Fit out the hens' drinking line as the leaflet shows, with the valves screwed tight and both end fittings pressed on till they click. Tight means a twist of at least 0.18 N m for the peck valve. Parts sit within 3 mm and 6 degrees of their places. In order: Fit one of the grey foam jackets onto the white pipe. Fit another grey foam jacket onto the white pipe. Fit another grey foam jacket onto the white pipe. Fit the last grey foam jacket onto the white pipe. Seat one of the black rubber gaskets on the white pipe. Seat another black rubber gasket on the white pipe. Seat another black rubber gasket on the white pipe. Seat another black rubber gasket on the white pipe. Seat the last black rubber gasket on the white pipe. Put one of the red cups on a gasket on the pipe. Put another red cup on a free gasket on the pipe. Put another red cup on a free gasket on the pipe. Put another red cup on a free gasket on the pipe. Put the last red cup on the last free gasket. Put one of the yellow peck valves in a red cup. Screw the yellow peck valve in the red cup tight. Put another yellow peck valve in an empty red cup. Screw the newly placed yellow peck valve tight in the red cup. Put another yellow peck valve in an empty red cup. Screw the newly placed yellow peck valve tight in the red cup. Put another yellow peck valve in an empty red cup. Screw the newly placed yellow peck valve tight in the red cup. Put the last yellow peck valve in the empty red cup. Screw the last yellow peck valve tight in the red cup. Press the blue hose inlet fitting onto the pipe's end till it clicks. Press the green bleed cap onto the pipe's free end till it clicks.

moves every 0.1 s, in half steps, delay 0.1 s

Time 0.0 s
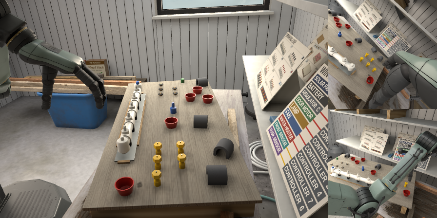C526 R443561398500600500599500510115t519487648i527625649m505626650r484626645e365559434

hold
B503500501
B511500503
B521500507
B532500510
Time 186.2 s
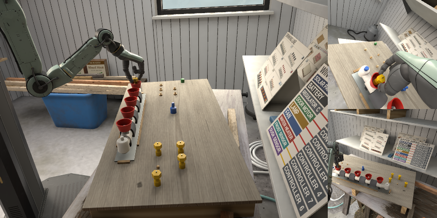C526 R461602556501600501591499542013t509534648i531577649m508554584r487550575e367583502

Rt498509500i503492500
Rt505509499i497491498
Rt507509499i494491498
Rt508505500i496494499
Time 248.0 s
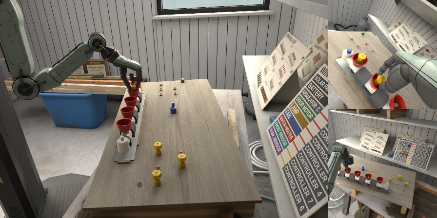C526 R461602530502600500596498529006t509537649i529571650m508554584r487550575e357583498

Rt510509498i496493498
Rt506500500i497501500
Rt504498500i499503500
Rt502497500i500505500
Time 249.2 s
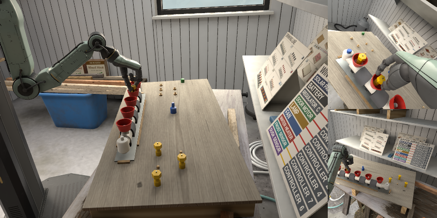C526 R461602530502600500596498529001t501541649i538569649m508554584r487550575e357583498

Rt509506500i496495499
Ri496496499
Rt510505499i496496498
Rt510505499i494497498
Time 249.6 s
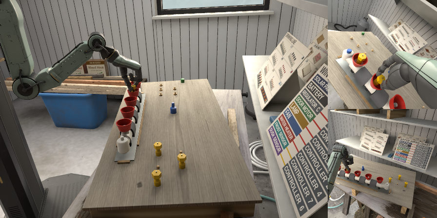C526 R461602530503600500596497529000t504541649i534567650m508554584r487550575e357583498

Rt511505498i493497497
Rt512506498i494496497
Rt512507498i495495498
Ri495494498
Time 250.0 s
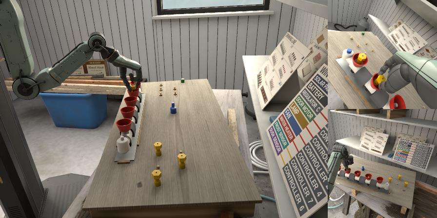C526 R461602530502600500596498529007t511537649i527572650m508554584r487550575e357583498

Rt509509498
Rt504500500i497502500
Rt502497500i499505500
Ri501504500
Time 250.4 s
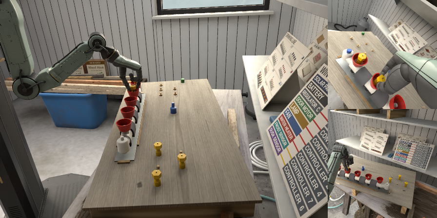C526 R461602530503600500596498529011t517534649i521575650m508554584r487550575e357583498

Rt496498500i506502500
Rt489502500i511498500
Rt485506500i514493500
Rt487508499i511492499
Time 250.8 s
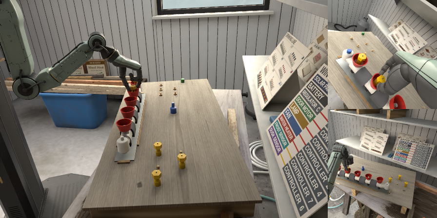C526 R461602530503600500596497529014t513533649i528578650m508554584r487550575e357583498

Rt494509499i504492499
Rt502510499i497492499
Rt508510499i494491498
Rt509507500
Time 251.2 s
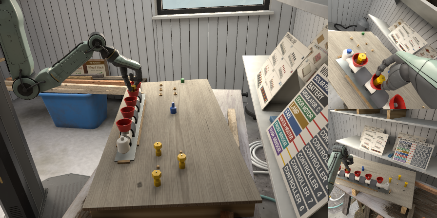C526 R461602530502600500596498529001t502540649i537568649m508554584r487550575e357583498

Ri496495498
Rt510506499i496495498
Rt511506499i495496498
Rt511506498i494496497
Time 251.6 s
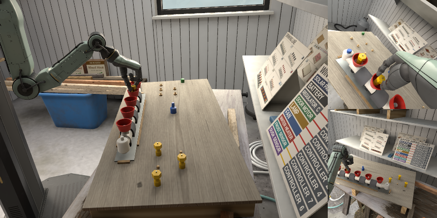C526 R461602530502600500596498529003t505539649i534569650m508554584r487550575e357583498

Rt511507498i493495497
Rt511508498i494494498
Rt511509498i495494498
Rt510509498i496493498
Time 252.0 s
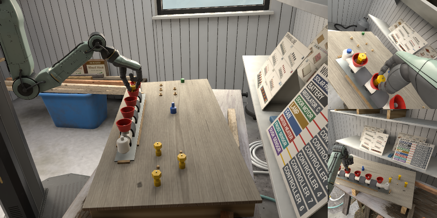C526 R461602530502600500596498529009t512536649i526573650m508554584r487550575e357583498

Rt506500500i497501500
Rt504498500i498504500
Rt504497500i500505500
Rt499498499i503503499
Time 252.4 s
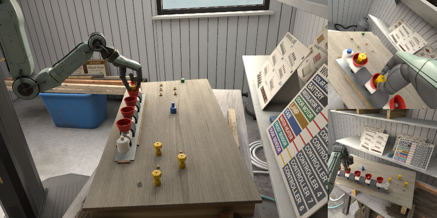C526 R461602530503600500596498530012t516533649i521576650m508554584r487550575e357583498

Rt492500500i509500500
Rt486505500i513495500
Rt486509500i513492500
Rt493509499i507492499
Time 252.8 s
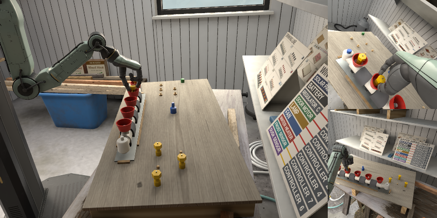C526 R461602530503600500596498529013t509533649i531577650m508554584r487550575e357583498

Rt501509499i500492499
Rt507510499i495491498
Rt508510499i494491498
Rt509507500i495494499
